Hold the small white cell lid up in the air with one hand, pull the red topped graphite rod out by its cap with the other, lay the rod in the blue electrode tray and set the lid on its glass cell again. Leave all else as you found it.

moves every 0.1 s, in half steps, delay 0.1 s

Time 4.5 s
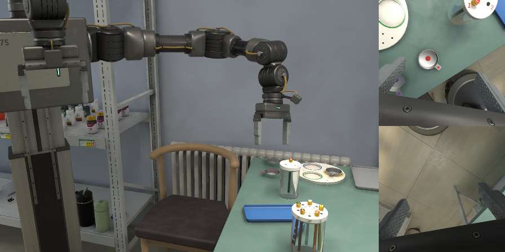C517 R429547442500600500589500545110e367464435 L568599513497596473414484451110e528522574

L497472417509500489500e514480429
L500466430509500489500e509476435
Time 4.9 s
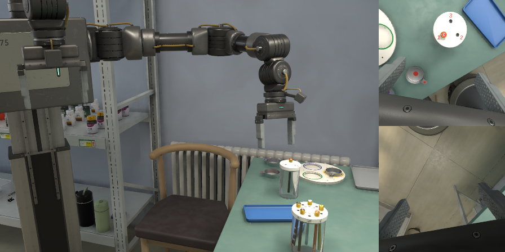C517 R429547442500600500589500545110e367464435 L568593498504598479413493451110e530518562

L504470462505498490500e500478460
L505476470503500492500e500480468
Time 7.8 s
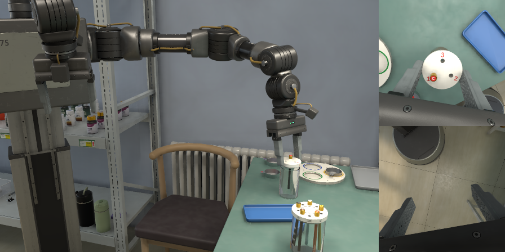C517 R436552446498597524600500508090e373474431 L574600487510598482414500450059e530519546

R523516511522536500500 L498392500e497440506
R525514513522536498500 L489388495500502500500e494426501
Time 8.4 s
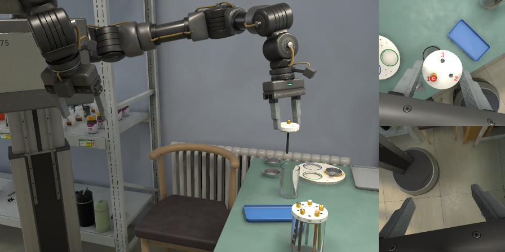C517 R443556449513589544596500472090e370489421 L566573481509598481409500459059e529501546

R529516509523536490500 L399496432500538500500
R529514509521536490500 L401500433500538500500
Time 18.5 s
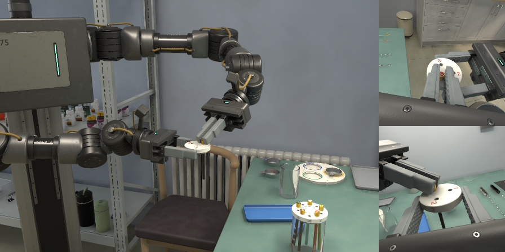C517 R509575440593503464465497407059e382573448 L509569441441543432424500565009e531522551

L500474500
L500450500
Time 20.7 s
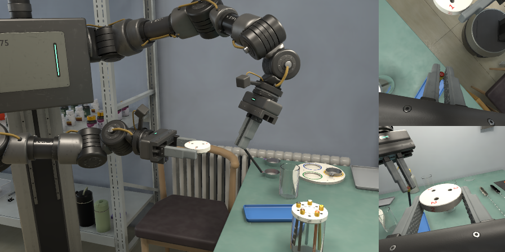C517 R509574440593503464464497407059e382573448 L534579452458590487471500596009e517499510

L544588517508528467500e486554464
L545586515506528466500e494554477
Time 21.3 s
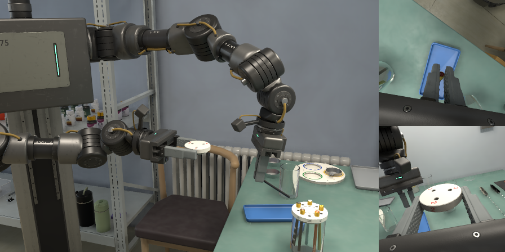C517 R509575440593503464464497407059e382573448 L547603456486599500497500600009e515514502

L508514503
hold
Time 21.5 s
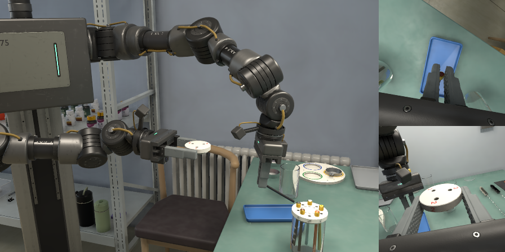C517 R509575440593503464464497407059e382573448 L548606457490600500501500600009e515516502

hold
hold
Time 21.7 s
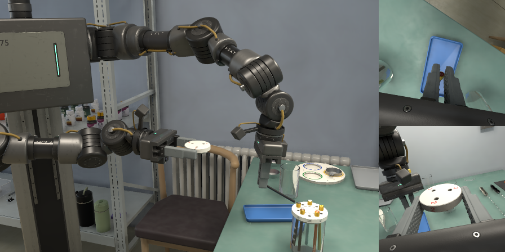C517 R509574440593503464464497407059e382573448 L548606457490600500501500600009e516516503

hold
L500524500e495528491
L500546500500502500500e490550485
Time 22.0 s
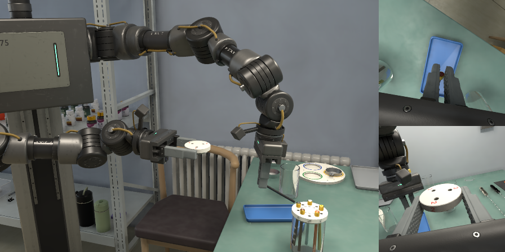C517 R509575440593503464464497407059e382573448 L548606457490600500501500600009e516516503

L498558500e490556483
L494550497e495538493
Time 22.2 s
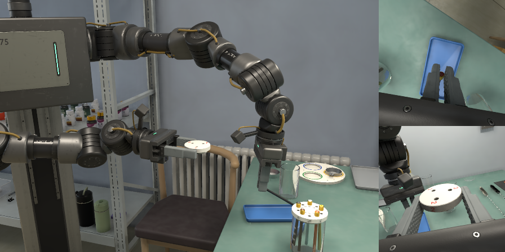C517 R509574440593503464464497407059e382573448 L548610457490600500501500600009e515520501

L490540499
L486534500
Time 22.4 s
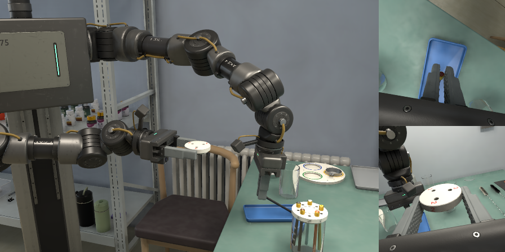C517 R509575440593503464465497407059e382573448 L548616456490600500502500600009e514526500

L486534502
L488536501
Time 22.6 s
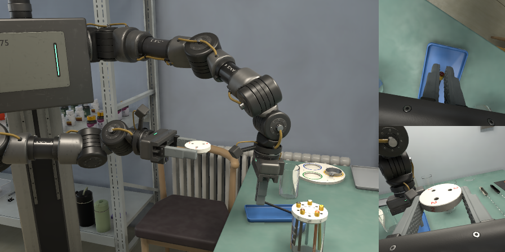C517 R509574440593503464465497407059e382573448 L547619457491600500501500600009e514527501

L492536501
L494532499
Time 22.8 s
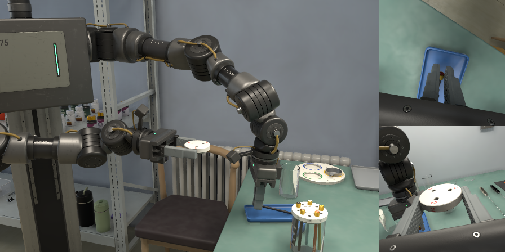C517 R509574440593503464465497407059e382573448 L546622457491600500502500600009e514529501

L494520499
hold
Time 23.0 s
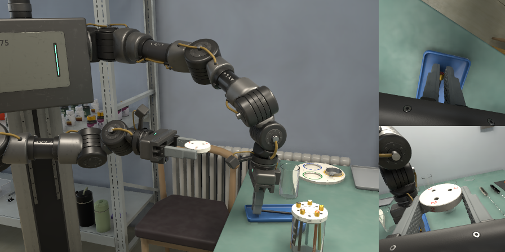C517 R509575440593503464464497407059e382573448 L545626457491600500502500600009e513531500

hold
L500500502
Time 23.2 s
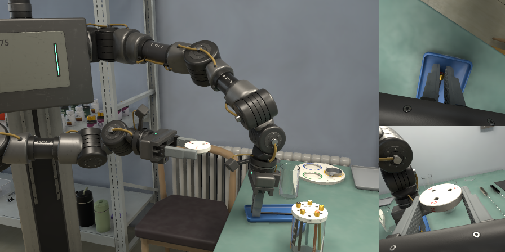C517 R509575440593503464464497407059e382573448 L545626457491600500502500600009e513531500

hold
L500500500500500500515
hold
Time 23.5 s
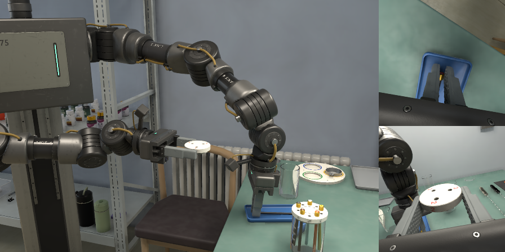C517 R509574440593503464464497407059e382573448 L545627457490600500502500600009e513532500

hold
hold
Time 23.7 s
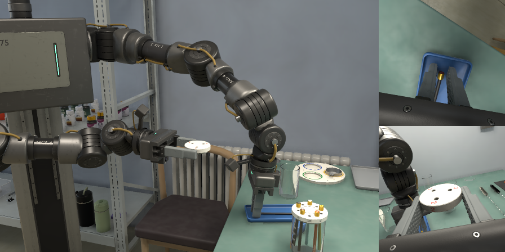C517 R509575440593503464464497407059e382573448 L545627457490600500502500600024e513532500

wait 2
L500484502
L500458500
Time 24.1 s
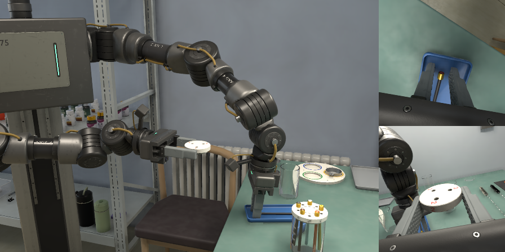C517 R509574440593503464464497407059e382573448 L545627457490600500502500600024e513531500

L496428500500498500500
L488408497500492500500
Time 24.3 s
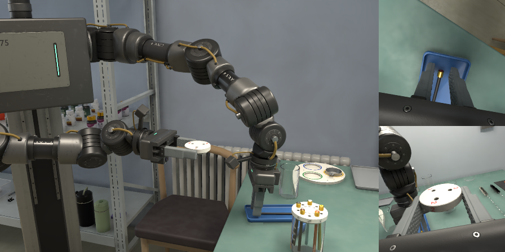C517 R509575440593503464465497407059e382573448 L545622457490600500502500600024e515527502

L478400496502482502500
L469400491502470504500
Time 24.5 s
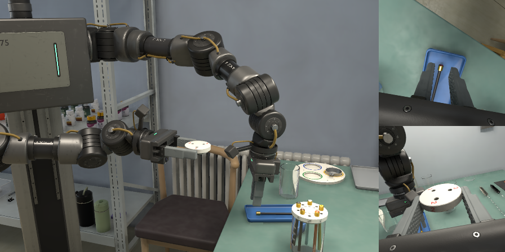C517 R509575440593503464465497407059e382573448 L544613456490600500498500600024e517520505

L461404488500462504500e513432530
L457408487500460504500e511432529
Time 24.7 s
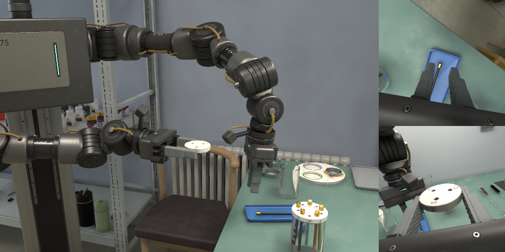C517 R509574440593503464465497407059e382573448 L542606456490599499491500600024e518517506

L455410489500460504500e507430529
L453410489500458504500e503438525
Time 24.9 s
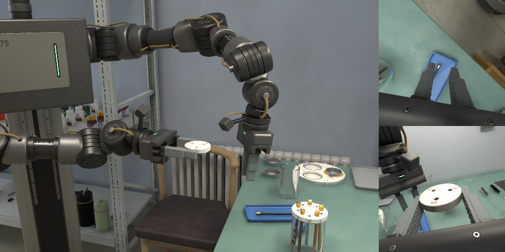C517 R509574440593503464465497407059e382573448 L537595454489599497474500597024e520507511

L453412489500458504500e501440526
L455412487500458504500e496440520
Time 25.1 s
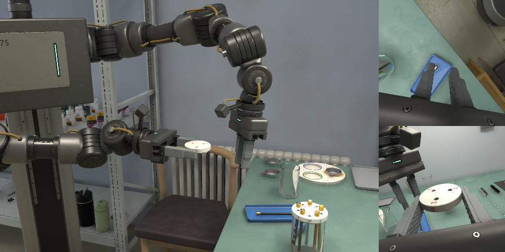C517 R509574440593503464464497407059e382573448 L533588453488599495464500593024e520504512

L457412485497458506500e494438521
L455416487498460504500e490440517
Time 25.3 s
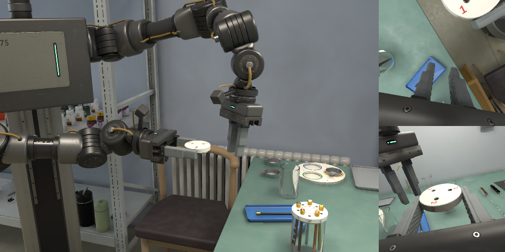C517 R509574440593503464464497407059e382573448 L529580452488599493451500587024e520498514

L455416487498460504500e488444517
L455420487498458504500e488450515
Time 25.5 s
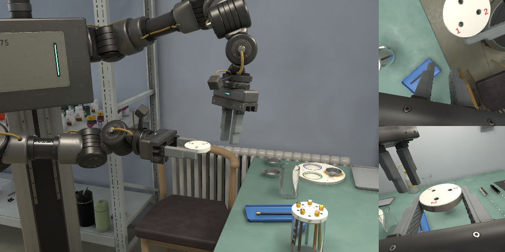C517 R509575440593503464464497407059e382573448 L525572451488599491440500580024e519493517

L457426485498458504500e487452513
L457436487498458504500e487458509
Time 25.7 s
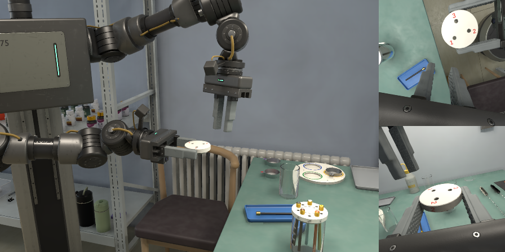C517 R509574440593503464465497407059e382573448 L520562449489599487427500568024e517485519

L457450487498460504500
L459470487498460504500
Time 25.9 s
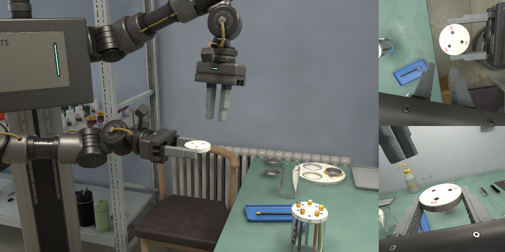C517 R509574440593503464464497407059e382573448 L516556448490598485418500557024e516482520

L463486488498464502500e496488504
L471498491498470502500e496488504
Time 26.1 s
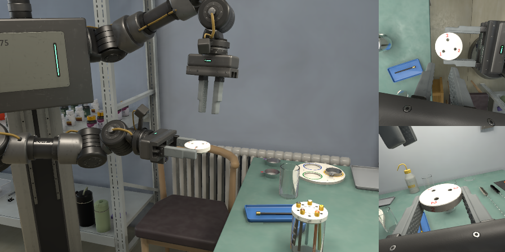C517 R509574440593503464464497407059e382573448 L512553446491598483411500546024e516481520

L481500494498482500500e498492504
L490500499e500498502
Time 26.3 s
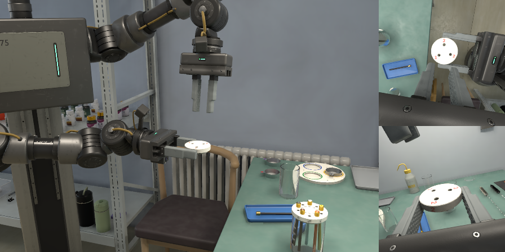C517 R509575440593503464464497407059e382573448 L510553446492598482408500539024e515480520

L496498500500498500500e500498502
hold
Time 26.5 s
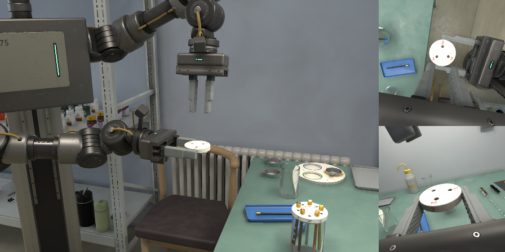C517 R509574440593503464464497407059e382573448 L509553445493598481407500536024e515480520

L500500500
L500502500500500500540
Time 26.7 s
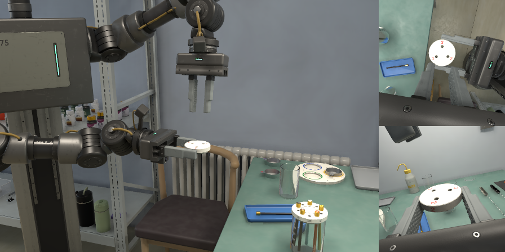C517 R509574440593503464464497407059e382573448 L509553445493598481407500536024e515480520

L498504500500500500540
L498510498500500500540
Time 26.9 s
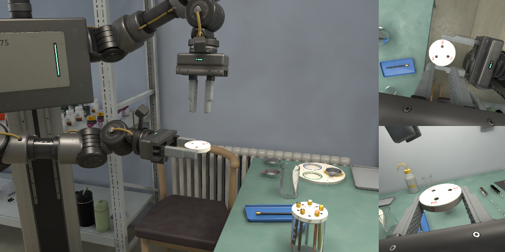C517 R509574440593503464464497407059e382573448 L509553445493598481407500536024e515480520

L498522496500500500540
L497532494500500502540
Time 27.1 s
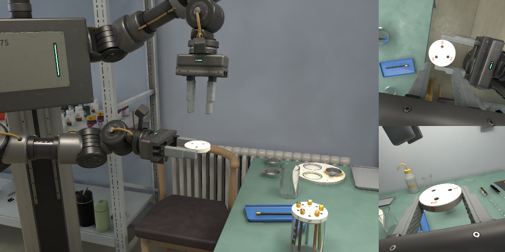C517 R509574440593503464464497407059e382573448 L508554445493598481407500536040e515480520

L495544491500500502529
L495550491
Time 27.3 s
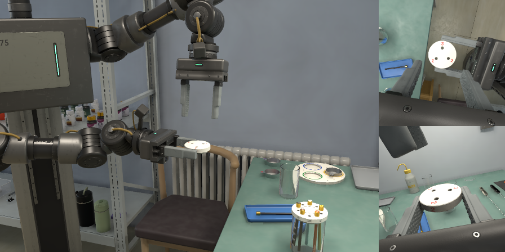C517 R509574440593503464464497407059e382573448 L508557445492598481407500536069e516482519

L495554491
L495550489
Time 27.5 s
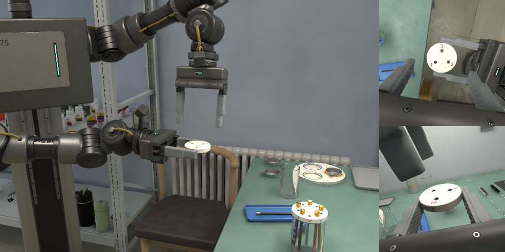C517 R509575440593503464464497407059e382573448 L508562444492598481407499536084e517485518

L495546491
L497540494500500500500
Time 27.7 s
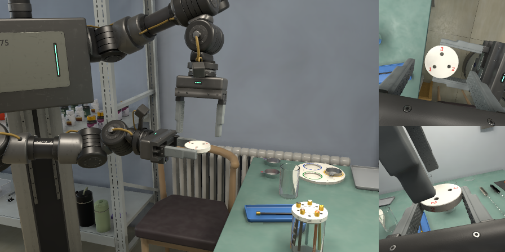C517 R509575440593503464464497407059e382573448 L507567443492598481407499536084e517488517

L496530496
L498520496
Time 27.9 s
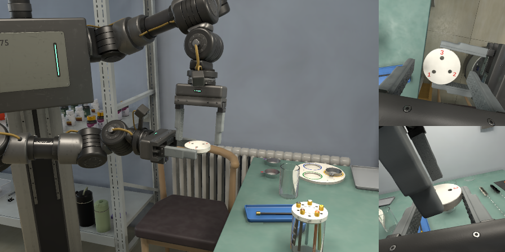C517 R509575440593503464464497407059e382573448 L507571442492598481407499536084e518490515

L498510498
Le498498498
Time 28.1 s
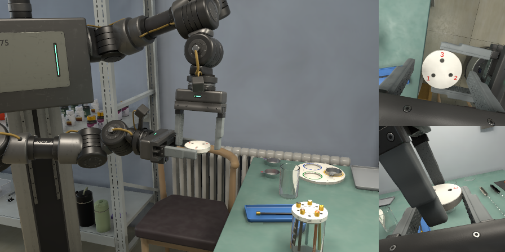C517 R509575440593503464464497407059e382573448 L507573442492598481407499536084e518492515

L498500500
hold
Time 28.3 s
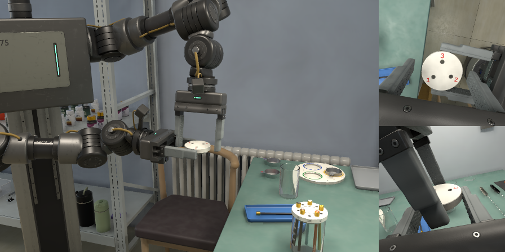C517 R509575440593503464464497407059e382573448 L507574442492598481407499536084e517491515

hold
hold
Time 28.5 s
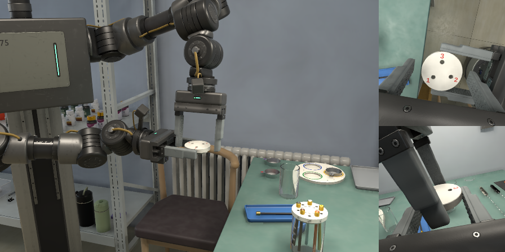C517 R509574440593503464464497407059e382573448 L507574441492598481407499536084e517491514

L500498500500500500460
L500498500500500500460
L498500500500500500460
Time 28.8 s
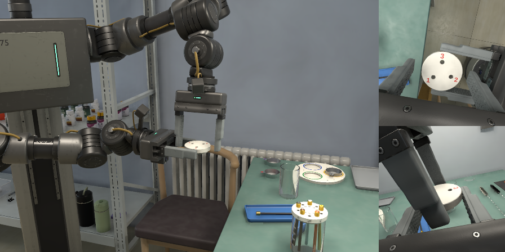C517 R509574440593503464464497407059e382573448 L507574441492598481407499536076e517491515

L498500502500500500460
L498500502500500500460
